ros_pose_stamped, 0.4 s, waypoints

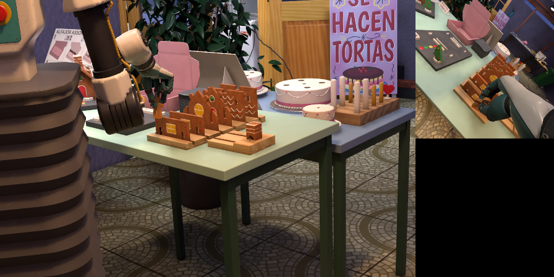R 408 -333 138, 5 0 -100, 81 -58 4, 3, tips 15 39 124, 23 57 125, 6 56 125, -10 40 60, -21 38 54. Base. Camera -1336 -313 536, 95 -9 -29, -11 -99 -7
pose: {position: {x: 0.4079, y: -0.3332, z: 0.1385}, orientation: {x: 0.889, y: 0.456, z: 0.020, w: 0.013}}
gripper: {position: 0.0026}
thumb: {thumb_x: 0.0152, thumb_y: 0.0388, thumb_z: 0.1237}
index: {index_x: 0.0233, index_y: 0.0566, index_z: 0.1251}
middle: {middle_x: 0.0060, middle_y: 0.0563, middle_z: 0.1249}
ring: {ring_x: -0.0099, ring_y: 0.0398, ring_z: 0.0602}
little: {little_x: -0.0206, little_y: 0.0380, little_z: 0.0541}
base: {forward: 0.0000, left: 0.0000, turn_left: 0.000}

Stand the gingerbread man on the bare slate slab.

pose: {position: {x: 0.4072, y: -0.3327, z: 0.1390}, orientation: {x: 0.890, y: 0.456, z: 0.021, w: 0.013}}
gripper: {position: 0.0000}
thumb: {thumb_x: 0.0172, thumb_y: 0.0586, thumb_z: 0.1156}
index: {index_x: 0.0216, index_y: 0.0471, index_z: 0.1213}
middle: {middle_x: 0.0053, middle_y: 0.0468, middle_z: 0.1202}
ring: {ring_x: -0.0102, ring_y: 0.0401, ring_z: 0.0600}
little: {little_x: -0.0200, little_y: 0.0378, little_z: 0.0540}
base: {forward: 0.0240, left: 0.0261, turn_left: -0.026}
